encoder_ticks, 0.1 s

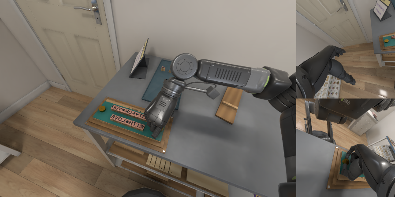R joints 107 47 -89 113 127 -78 -70, 375 -114 27, 0 0 -100, -69 73 0, 9, tips 16 31 107, 19 65 109, 7 45 70, -10 42 62, -22 41 56. L joints 25 113 32 118 111 -84 38, 385 334 276, 0 0 -100, -100 0 0, 96, tips 15 12 123, 21 -106 124, 4 -106 125, -13 -107 122, -28 -104 102. Torso joints 137. Base. Head -12 35. Camera 198 -17 406, 64 -17 -75, -20 -98 5
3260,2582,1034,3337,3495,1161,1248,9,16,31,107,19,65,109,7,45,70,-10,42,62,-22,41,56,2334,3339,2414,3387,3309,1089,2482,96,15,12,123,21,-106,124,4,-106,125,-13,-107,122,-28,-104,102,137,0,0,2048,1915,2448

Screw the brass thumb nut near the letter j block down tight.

3259,2583,1034,3339,3494,1162,1249,11,19,28,107,18,65,109,7,45,70,-10,42,62,-21,41,55,2334,3338,2415,3387,3309,1089,2482,96,15,12,123,21,-106,124,4,-106,125,-13,-107,122,-28,-104,102,137,0,0,2048,1916,2446
